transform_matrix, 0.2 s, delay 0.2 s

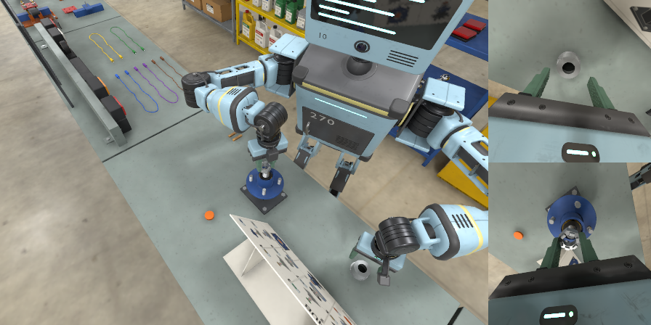R 394 -130 180, 1 0 -100, -79 61 -1, 35. L 475 268 73, 0 1 -100, -2 -100 -1, 73. Base. Camera 870 83 882, -51 -32 -80, -53 85 0
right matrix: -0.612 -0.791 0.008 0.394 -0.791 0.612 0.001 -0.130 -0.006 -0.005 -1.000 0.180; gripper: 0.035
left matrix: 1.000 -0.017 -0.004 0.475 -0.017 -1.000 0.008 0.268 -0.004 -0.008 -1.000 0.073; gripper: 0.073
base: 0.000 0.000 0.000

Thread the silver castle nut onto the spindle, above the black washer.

right matrix: -0.633 -0.774 0.004 0.391 -0.774 0.633 0.009 -0.125 -0.010 0.003 -1.000 0.163; gripper: 0.000
left matrix: 1.000 -0.017 -0.003 0.475 -0.017 -1.000 0.007 0.267 -0.003 -0.007 -1.000 0.073
